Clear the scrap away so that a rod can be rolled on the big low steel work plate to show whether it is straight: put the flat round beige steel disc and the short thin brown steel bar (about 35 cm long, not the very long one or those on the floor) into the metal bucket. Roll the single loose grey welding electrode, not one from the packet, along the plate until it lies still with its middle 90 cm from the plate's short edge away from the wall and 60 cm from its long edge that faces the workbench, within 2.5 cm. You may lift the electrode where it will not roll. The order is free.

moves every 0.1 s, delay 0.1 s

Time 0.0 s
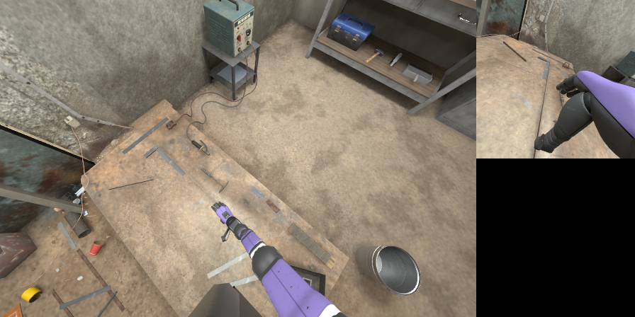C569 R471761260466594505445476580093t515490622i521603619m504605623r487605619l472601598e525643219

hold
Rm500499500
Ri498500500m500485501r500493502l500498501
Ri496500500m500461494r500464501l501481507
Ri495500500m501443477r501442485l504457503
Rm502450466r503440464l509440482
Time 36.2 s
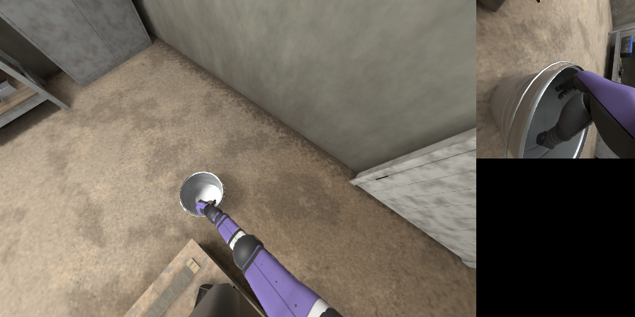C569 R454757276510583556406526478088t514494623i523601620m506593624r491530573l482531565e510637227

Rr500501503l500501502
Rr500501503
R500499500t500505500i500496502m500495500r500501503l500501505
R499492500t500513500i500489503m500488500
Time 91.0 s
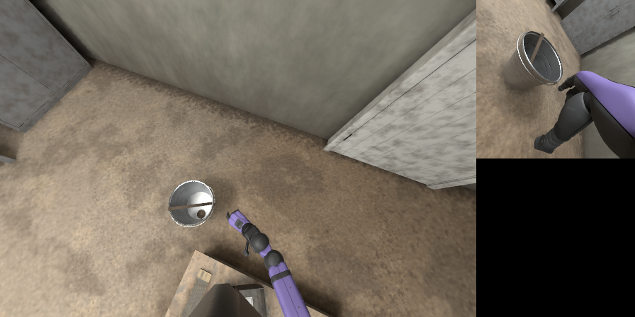C569 R501725253507596527412493548064t515490622i516603618m507536587r492531579l482532570e553636167

B479556457
B476559455
B473560453
B470562452
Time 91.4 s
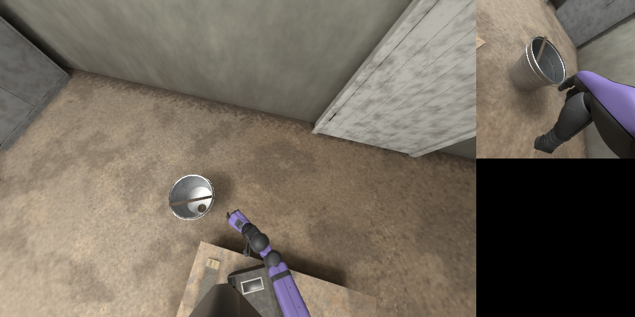C569 R501725253507596527412493548064t515490622i516603618m507536587r492531579l482532570e553636168

B466563450
B463562449
B461561449
B459560449
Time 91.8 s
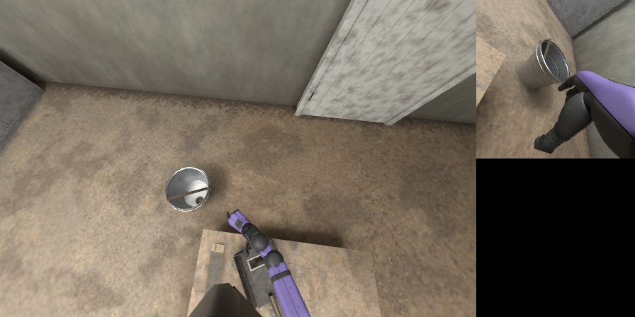C569 R501725253507596527412493548064t515490622i516603618m507536587r492531579l482532570e553636169

B456558449
B455554450
B455551452
B455548454
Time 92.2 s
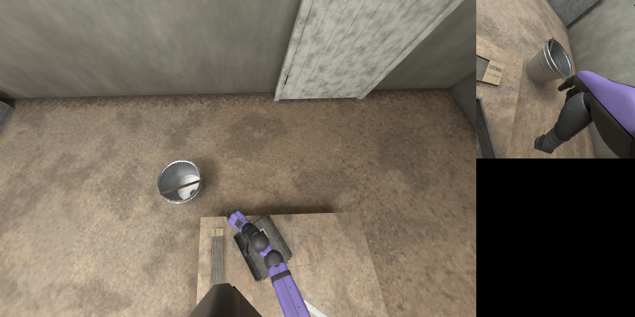C569 R501725253507596527412493548064t515490622i516603618m507536587r492531579l482532570e552636169

B455544456
B456539458
B459535460
B462531463
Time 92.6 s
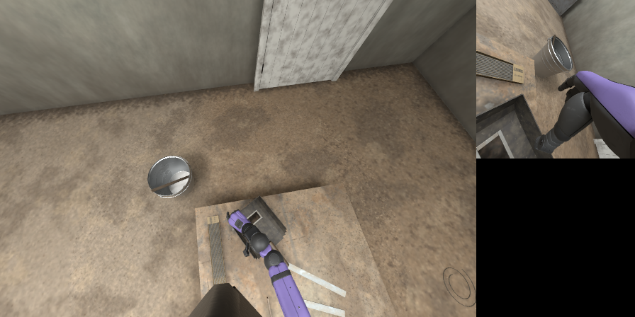C569 R501725253507596527412493548064t515490622i516603618m507536587r492531579l482532570e552636168

B465526467
B468522472
B472519475
B477515479
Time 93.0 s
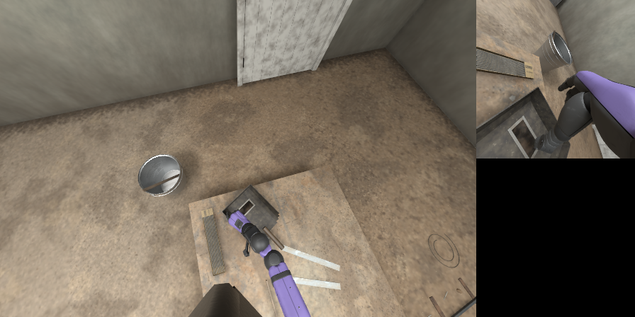C569 R501725253507596527412493548064t515490622i516603618m507536587r492531579l482532570e552636166

B482511484
B486508488
B491505492
hold
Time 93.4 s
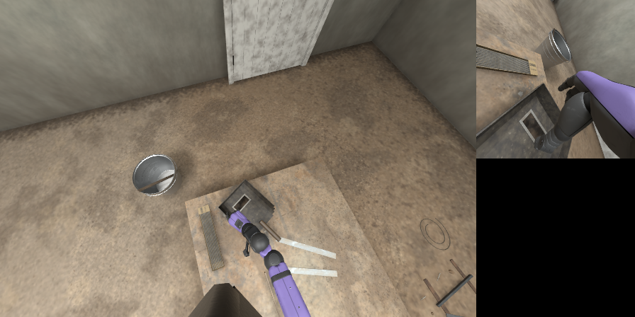C569 R501725253507596527412493548064t515490622i516603618m507536587r492531579l482532570e552636165

B497502498
B494504494
B488507489
B482509485
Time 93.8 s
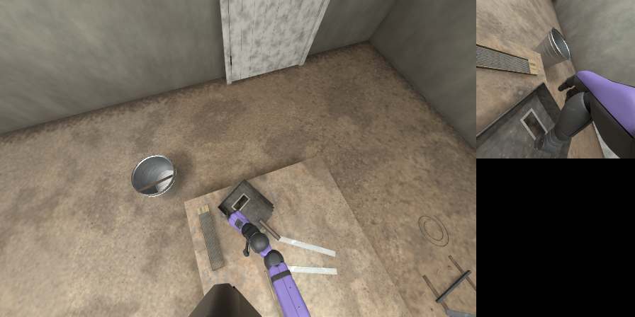C569 R501725253507596527412493548064t515490622i516603618m507536587r492531579l482532570e552636165

B476512481
B471515476
B466518472
B461519469
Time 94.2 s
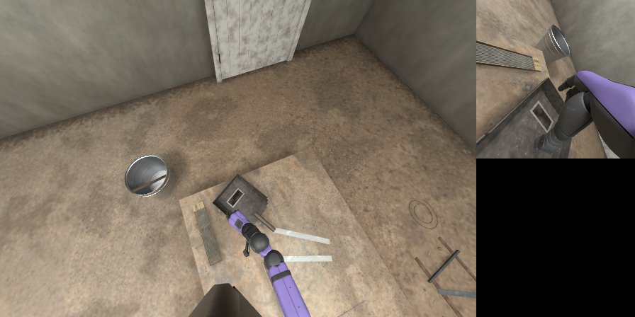C569 R501725253507596527412493548064t515490622i516603618m507536587r492531579l482532570e552636166

B456520466
B452521462
B447521459
B443520457
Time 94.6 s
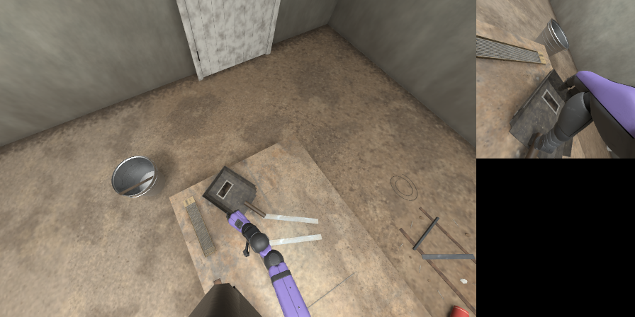C569 R501725253507596527412493548064t515490622i516603618m507536587r492531579l482532570e551636167

B439520455
B435519453
B432517452
B430515451
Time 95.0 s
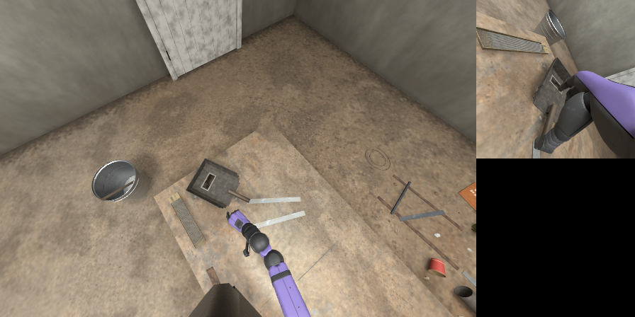C569 R501725253507596527412493548064t515490622i516603618m507536587r492531579l482532570e550636168

B429512450
B428509450
B427507450
B428505451
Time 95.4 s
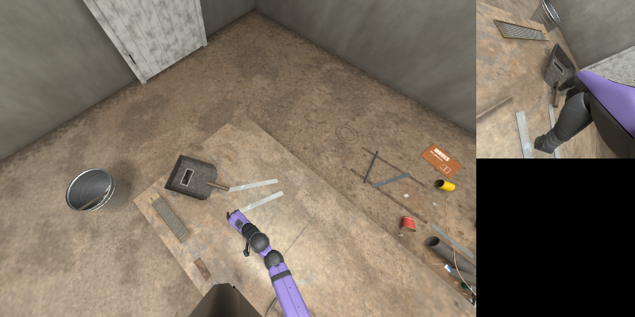C569 R501725253507596527412493548064t515490622i516603618m507536587r492531579l482532570e550636167

B430502452
B433499453
B435496455
B439494457
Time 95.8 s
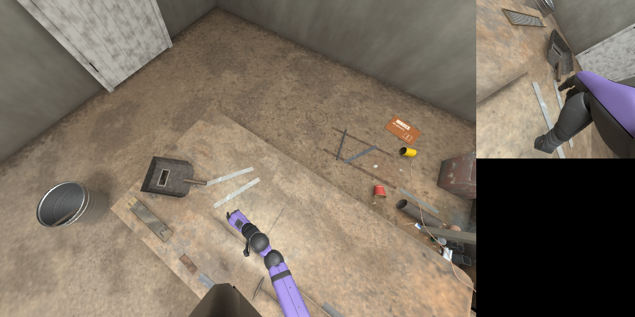C569 R501725253507596527412493548064t515490622i516603618m507536587r492531579l482532570e550636167

B443493460
B448492463
B453491466
B458491469
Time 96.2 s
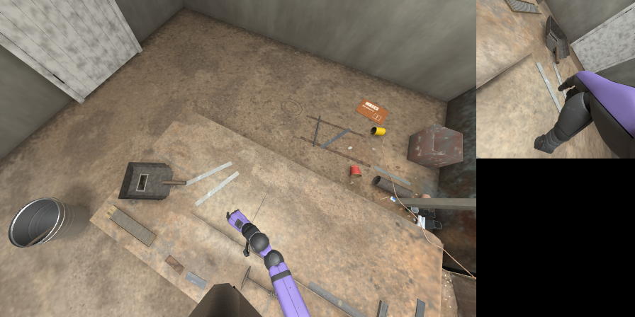C569 R501725253507596527412493548064t515490622i516603618m507536587r492531579l482532570e550636166

B464492473
B469492477
B475493481
B481494485
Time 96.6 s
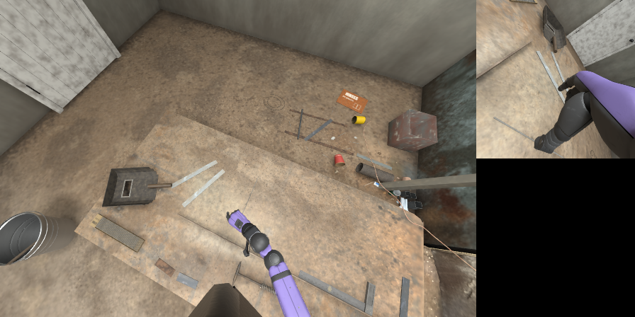C569 R501725253507596527412493548064t515490622i516603618m507536587r492531579l482532570e551636165

B487495490
B492498494
hold
hold
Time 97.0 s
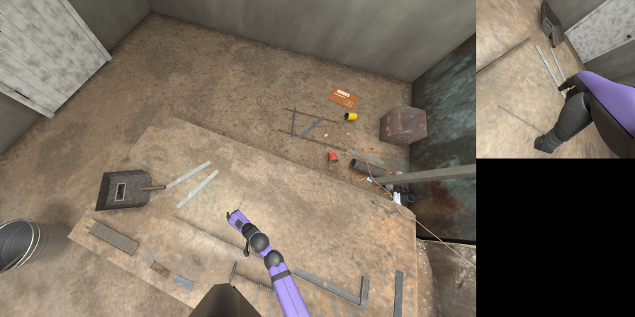C569 R501725253507596527412493548064t515490622i516603618m507536587r492531579l482532570e552636165

hold
hold
hold
hold
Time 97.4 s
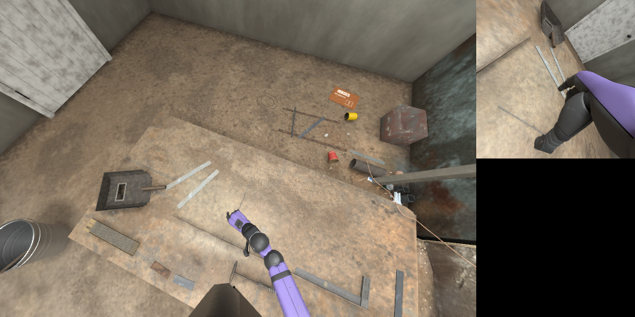C569 R501725253507596527412493548064t515490622i516603618m507536587r492531579l482532570e552636164

hold
hold
hold
hold
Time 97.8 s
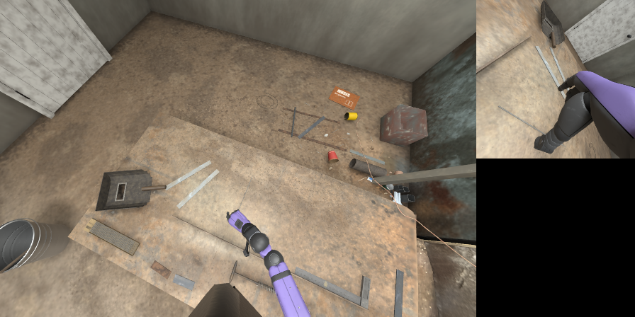C569 R501725253507596527412493548064t515490622i516603618m507536587r492531579l482532570e552636164

hold
hold
hold
hold
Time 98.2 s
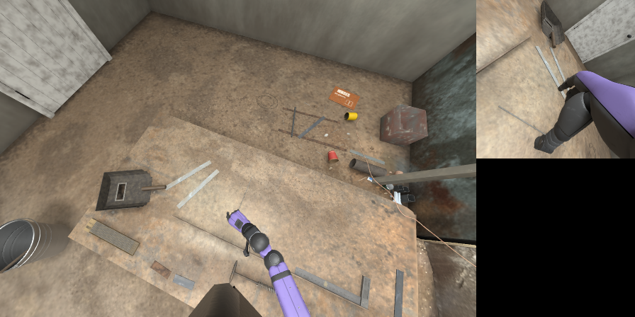C569 R501725253507596527412493548064t515490622i516603618m507536587r492531579l482532570e552636164

hold
hold
hold
hold
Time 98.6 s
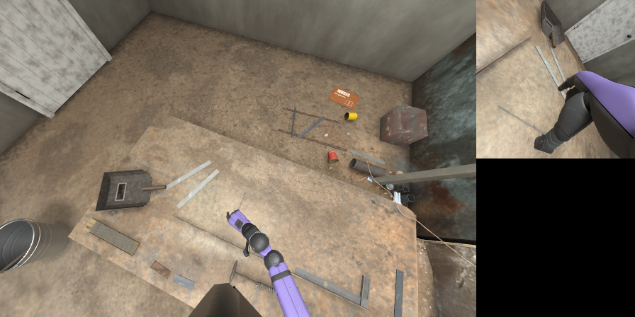C569 R501725253507596527412493548064t515490622i516603618m507536587r492531579l482532570e552636164

hold
hold
hold
hold
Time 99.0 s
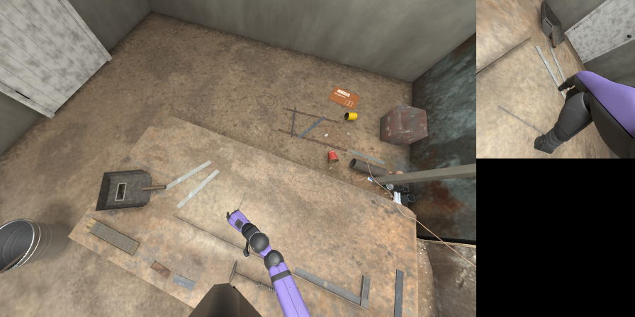C569 R501725253507596527412493548064t515490622i516603618m507536587r492531579l482532570e552636164

hold
hold
hold
hold
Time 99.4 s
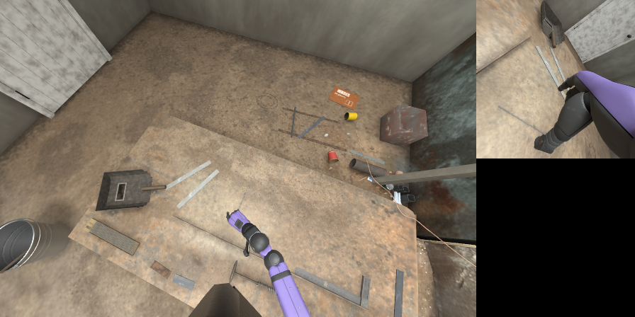C569 R501725253507596527412493548064t515490622i516603618m507536587r492531579l482532570e552636164

hold
hold
hold
hold
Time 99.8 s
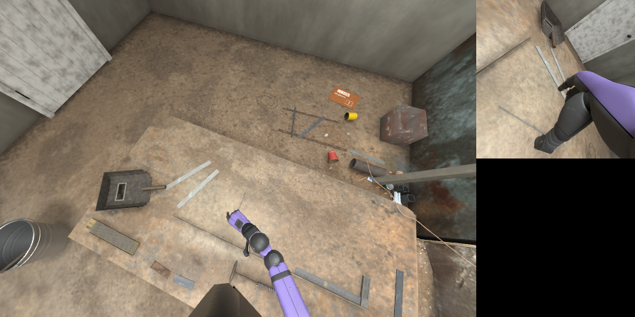C569 R501725253507596527412493548064t515490622i516603618m507536587r492531579l482532570e552636164

hold
hold
hold
hold
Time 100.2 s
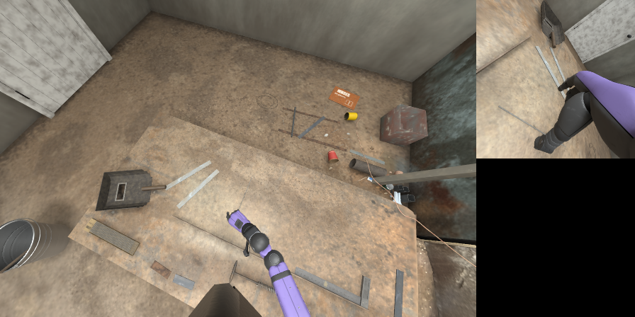C569 R501725253507596527412493548064t515490622i516603618m507536587r492531579l482532570e552636164

R499513504t500508500i499490500
R499527507499501500500t500513500i499479492
R498536512499502500500t500512500i501477487
R498542513500503500500t500510495i501484488
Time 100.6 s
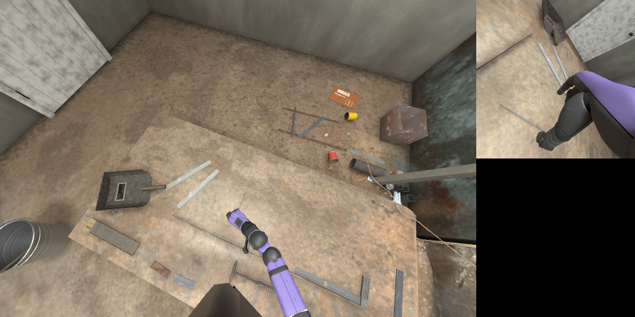C569 R501733255507596526413493549047t515500622i515587615m507536587r492531579l482532570e551638168

R499545512500502499500t500511487i502489493
R501546512499502499500t500510487i501491498
R502544511500502498500t501511489i501494499
R502541510500502498500t502511493i501495500
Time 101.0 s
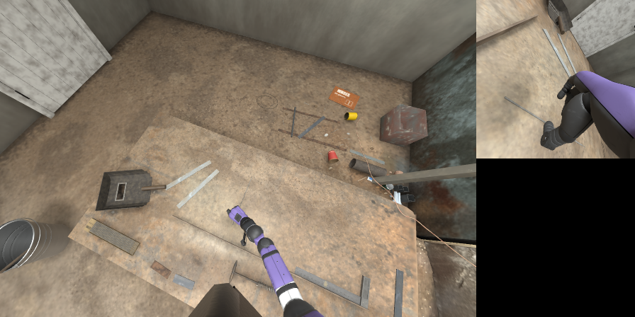C569 R501752260509596525415495552025t515514609i517571605m507536587r492531579l482532570e546643184

R502535504t502510496i501495500
R501527501500501499500t501511498
R501516499t500505498i501493497m500500498r500500498l500500499
Rt500500499i500499500m499500500r500500499l500500501
